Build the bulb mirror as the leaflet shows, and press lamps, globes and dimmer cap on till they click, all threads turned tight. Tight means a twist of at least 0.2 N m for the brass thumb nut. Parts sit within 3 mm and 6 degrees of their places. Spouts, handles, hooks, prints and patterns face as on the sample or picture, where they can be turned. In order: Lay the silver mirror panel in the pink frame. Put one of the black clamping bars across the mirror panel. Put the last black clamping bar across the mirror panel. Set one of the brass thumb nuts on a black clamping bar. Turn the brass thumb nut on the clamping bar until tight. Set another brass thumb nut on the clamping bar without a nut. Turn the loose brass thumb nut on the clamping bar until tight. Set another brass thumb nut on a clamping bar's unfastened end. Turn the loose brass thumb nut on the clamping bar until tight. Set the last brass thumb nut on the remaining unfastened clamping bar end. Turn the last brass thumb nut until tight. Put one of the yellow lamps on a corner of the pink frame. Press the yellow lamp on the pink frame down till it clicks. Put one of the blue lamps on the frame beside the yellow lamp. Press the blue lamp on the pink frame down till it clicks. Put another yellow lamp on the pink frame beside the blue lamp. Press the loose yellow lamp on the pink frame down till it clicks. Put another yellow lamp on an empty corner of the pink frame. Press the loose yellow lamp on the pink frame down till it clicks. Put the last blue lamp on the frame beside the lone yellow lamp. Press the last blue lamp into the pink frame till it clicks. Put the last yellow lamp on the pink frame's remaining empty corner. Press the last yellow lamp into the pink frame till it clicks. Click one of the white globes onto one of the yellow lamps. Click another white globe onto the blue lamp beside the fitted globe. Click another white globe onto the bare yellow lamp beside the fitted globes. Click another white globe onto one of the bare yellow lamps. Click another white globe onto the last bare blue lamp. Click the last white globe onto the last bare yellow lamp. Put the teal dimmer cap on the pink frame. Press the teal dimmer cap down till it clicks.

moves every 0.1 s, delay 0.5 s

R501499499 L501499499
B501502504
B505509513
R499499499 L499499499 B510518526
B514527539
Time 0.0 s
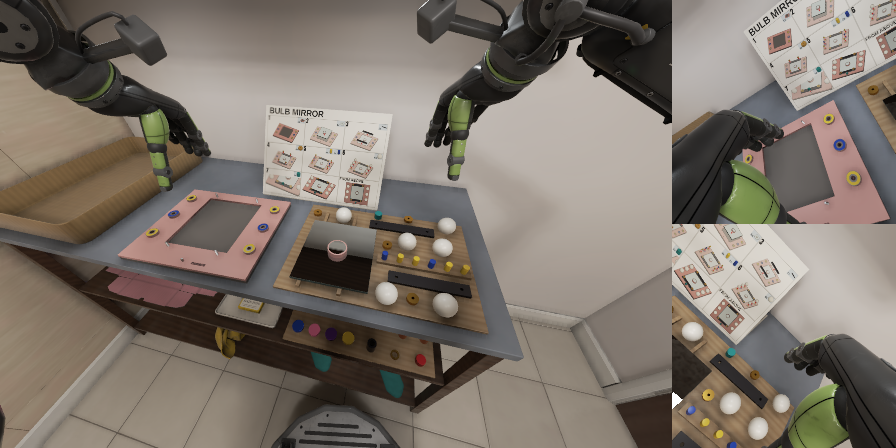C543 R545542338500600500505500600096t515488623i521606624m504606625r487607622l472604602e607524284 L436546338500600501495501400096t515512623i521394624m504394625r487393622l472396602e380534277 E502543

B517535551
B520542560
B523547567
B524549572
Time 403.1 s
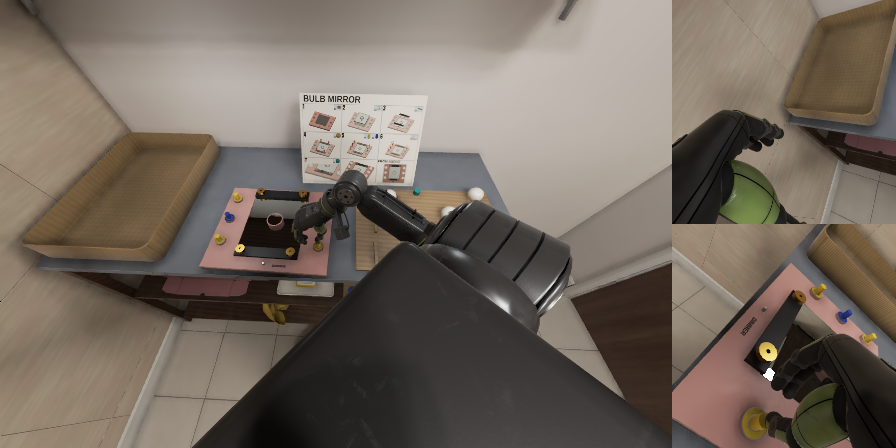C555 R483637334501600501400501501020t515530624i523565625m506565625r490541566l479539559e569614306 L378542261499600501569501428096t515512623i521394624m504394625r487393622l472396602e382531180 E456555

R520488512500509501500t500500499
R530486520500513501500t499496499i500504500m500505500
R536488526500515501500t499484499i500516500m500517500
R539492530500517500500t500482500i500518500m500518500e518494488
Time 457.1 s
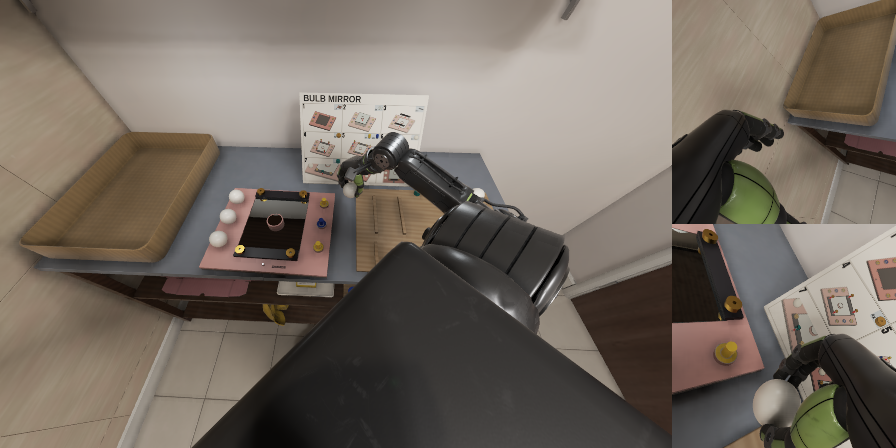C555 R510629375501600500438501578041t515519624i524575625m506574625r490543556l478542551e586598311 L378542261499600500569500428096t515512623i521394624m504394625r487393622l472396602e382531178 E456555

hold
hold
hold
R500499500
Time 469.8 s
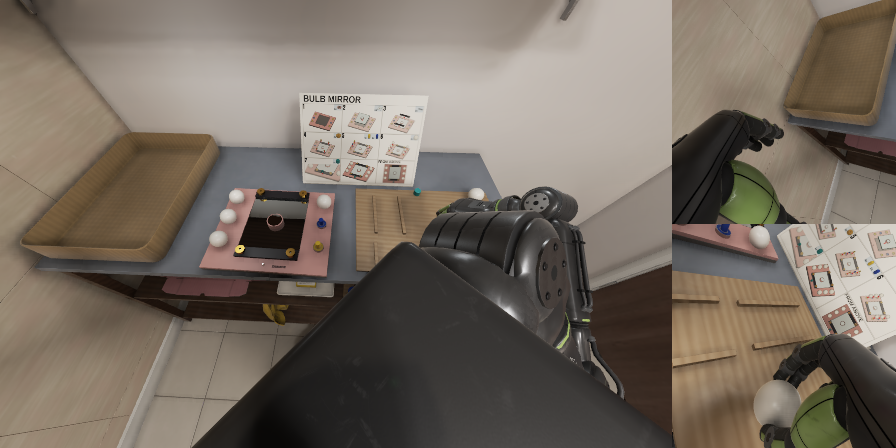C555 R576627335501600500435501576041t515518624i524574625m506574625r490542556l478542551e587604248 L378542261499600500569501428096t515512623i521394624m504394625r487393622l472396602e382531178 E456555

R448501510
R447503507
R447504506
R447504506
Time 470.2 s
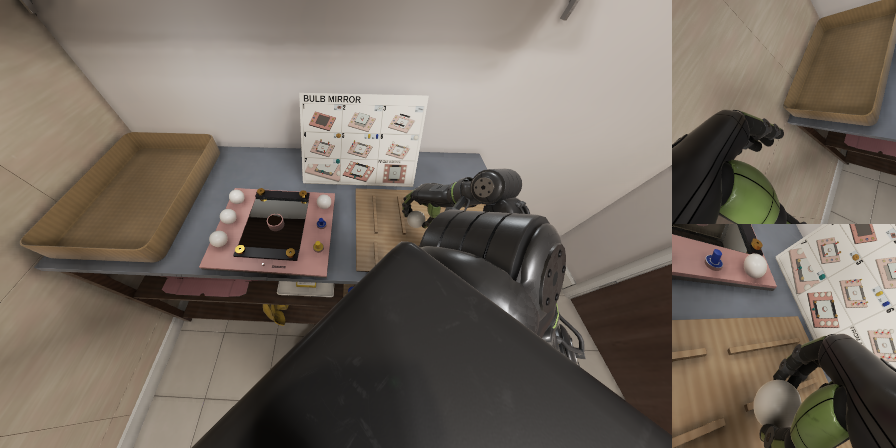C555 R554625345501600500435501576041t515518624i524574625m506574625r490542556l478542551e587608261 L378542261499600500569501428096t515512623i521394624m504394625r487393622l472396602e382531178 E456555

R447503506
R448503505e469512527
R448504505e465512525
R450505506
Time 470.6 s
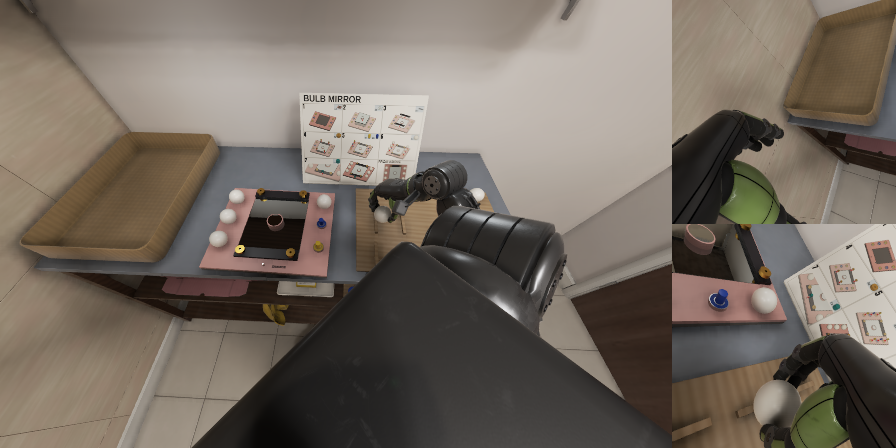C555 R531626349501600500435501576041t515518624i524574625m506574625r490542556l478542551e582614274 L378542261500600500569501428096t515512623i521394624m504394625r487393622l472396602e382531178 E456555

R458506505
R468506504
R481505503
R492503501
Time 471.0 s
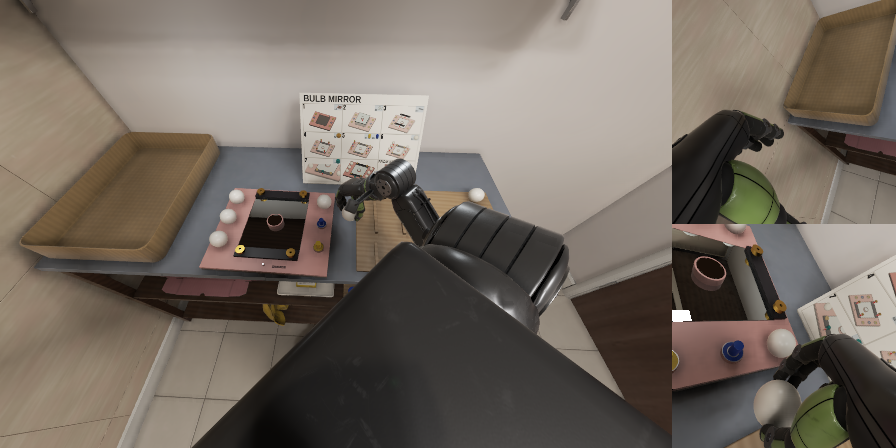C555 R508628352501600500435500576041t515518624i524574625m506574625r490542556l478542551e570619287 L378542261499600500569501428096t515512623i521394624m504394625r487393622l472396602e382531178 E456555

R498501500
hold
hold
hold
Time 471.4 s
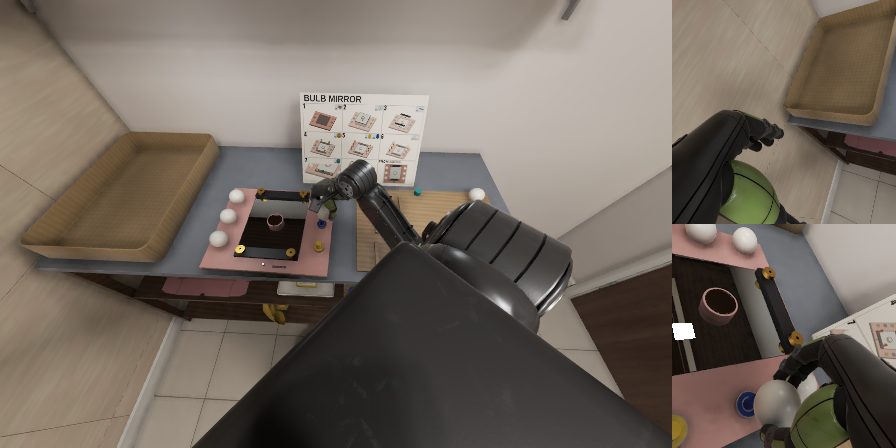C555 R492631355501600500435501576041t515518624i524574625m506574625r490542556l478542551e558622295 L378542261500600500569500428096t515512623i521394624m504394625r487393622l472396602e383531178 E456555

hold
hold
R503498499
hold
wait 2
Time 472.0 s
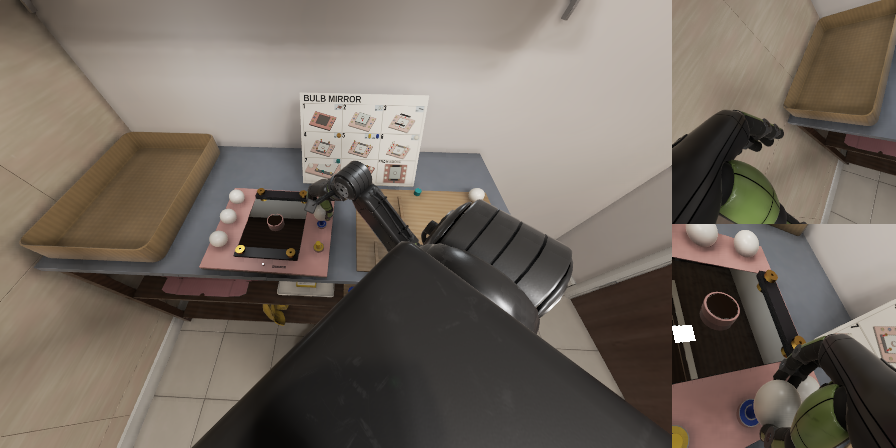C555 R490632355500600500435500576041t515518624i524574625m506574625r490542556l478542551e556623296 L378542261500600500569500428096t515512623i521394624m504394625r487393622l472396602e383531178 E456555

R500503498
R499506497
R499509496
R499512496
R499514497
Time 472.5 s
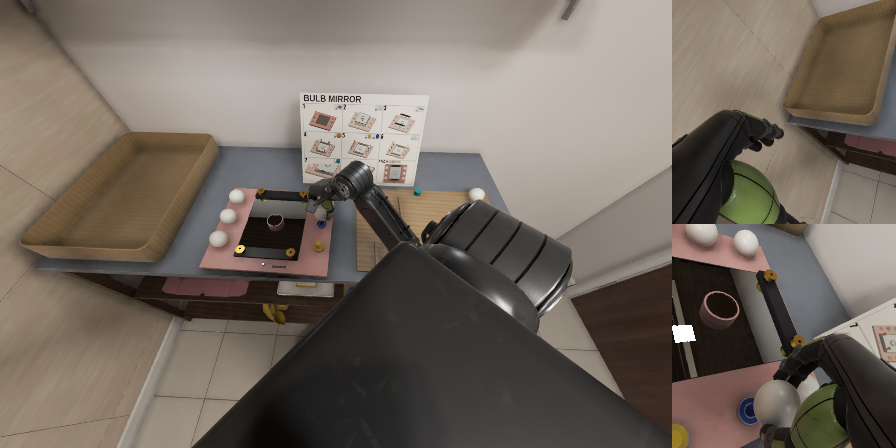C555 R491632355500600500435500576041t515518624i524574625m506574625r490542556l478542551e556623296 L378542261500600500569500428096t515512623i521394624m504394625r487393622l472396602e383531178 E456555

R500513498
R501510499
R501507500
R501504500
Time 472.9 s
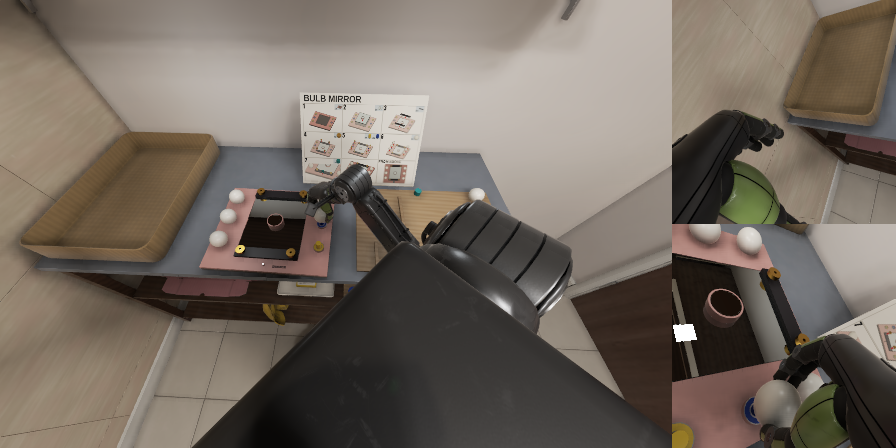C555 R490634354500600500435500576041t515518624i524574625m506574625r490542556l478542551e557623294 L378542261500600500569500428096t515512623i521394624m504394625r487393622l472396602e383531178 E456555

R501504499
hold
hold
hold
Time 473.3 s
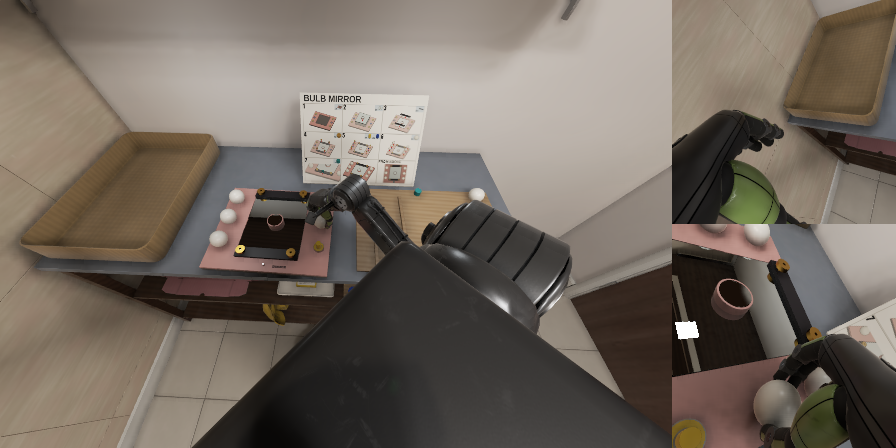C555 R490640353500600500435500576041t515518624i524574625m506574625r490542556l478542551e557624290 L378542261500600500569500428096t515512623i521394624m504394625r487393622l472396602e383531178 E456555

Rt503527493i498487497m500487496r500501500
R501502499t504540485i498480494m500480493l500500501
R501504499t505544482i498477494m499477492
R501506499t505545481i498476493m499476491
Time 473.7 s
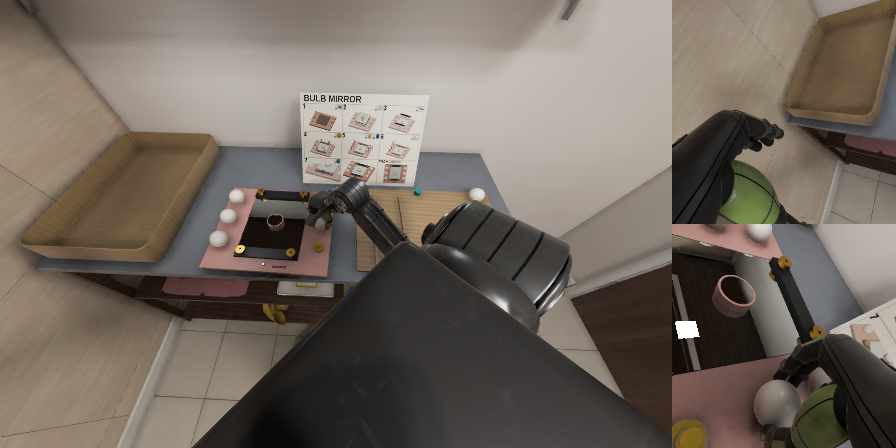C555 R490642353500600500435500576041t515519624i524574625m506575625r490542556l478542551e558624290 L378542261500600500569500428096t515512623i521394624m504394625r487393622l472396602e383531178 E456555

R501508499l501500500
R502510500
R502512500
R501514499
R502516499
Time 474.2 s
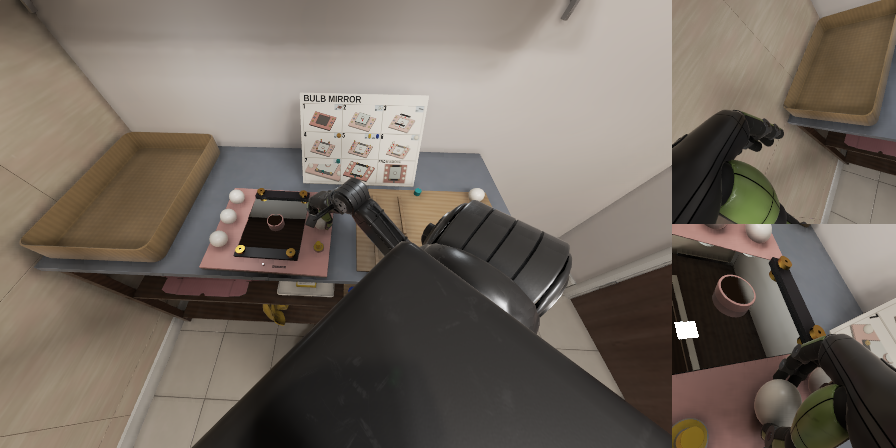C555 R490642354500600501435499576039t515520624i524573625m506575625r490543556l478542551e558624290 L378542261500600500569501428096t515512623i521394624m504394625r487393622l472396602e383531178 E456555

R502518499
R502520499
R500501502500500500500
hold
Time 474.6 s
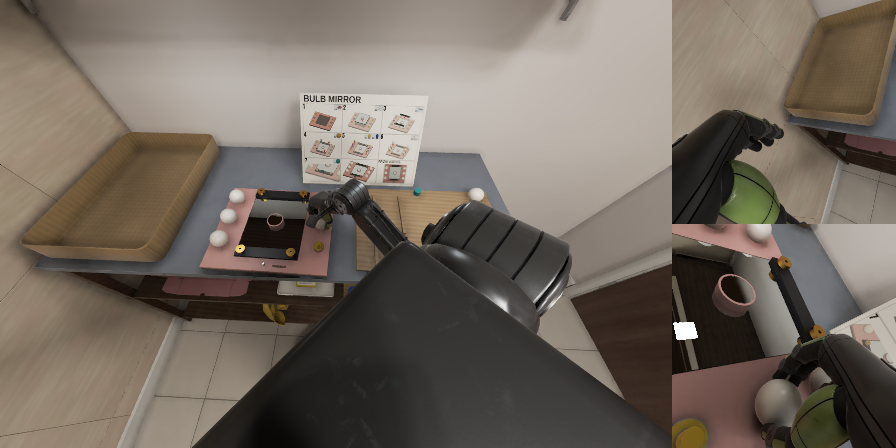C555 R489643354499600501435498576039t514520624i525573625m506574625r490543556l478542551e558624290 L378542261500600501569501428096t515512623i521394624m504394625r487393622l472396602e382531179 E456555

hold
R501501501
hold
hold
